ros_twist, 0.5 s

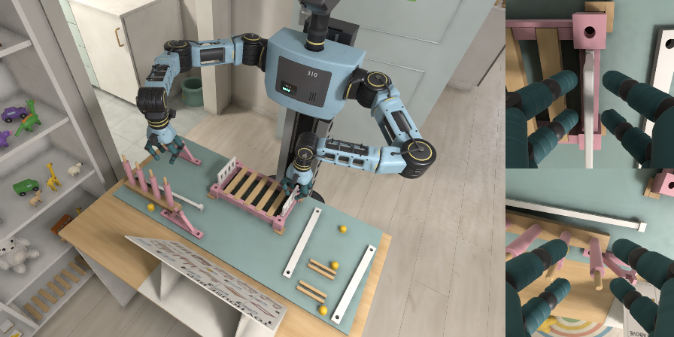R 558 -262 235, -2 0 -100, -24 97 1, 34, tips 19 -25 131, 19 25 131, -19 25 131, -19 -25 131. L 366 134 107, 1 -2 -100, 1 100 -2, 19, tips 19 17 131, 19 -17 131, -19 -18 131, -19 18 131. Base. Camera 1044 308 961, -60 -31 -74, -50 86 5

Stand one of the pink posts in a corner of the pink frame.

right_twist: {linear: {x: 0.029, y: 0.022, z: -0.077}, angular: {x: 0.00, y: 0.00, z: 0.01}}
right_gripper: {position: 0.034}
right_thumb: {thumb_x: 0.000, thumb_y: 0.000, thumb_z: 0.000}
right_index: {index_x: 0.000, index_y: 0.000, index_z: 0.000}
right_middle: {middle_x: 0.000, middle_y: 0.000, middle_z: 0.000}
right_ring: {ring_x: 0.000, ring_y: 0.000, ring_z: 0.000}
left_twist: {linear: {x: 0.019, y: 0.073, z: 0.131}, angular: {x: 0.01, y: 0.00, z: -0.04}}
left_gripper: {position: 0.019}
left_thumb: {thumb_x: 0.000, thumb_y: 0.000, thumb_z: 0.000}
left_index: {index_x: 0.000, index_y: 0.000, index_z: 0.000}
left_middle: {middle_x: 0.000, middle_y: 0.000, middle_z: 0.000}
left_ring: {ring_x: 0.000, ring_y: 0.000, ring_z: 0.000}
cmd_vel: {linear: {x: 0.000, y: 0.000}, angular: {z: 0.000}}
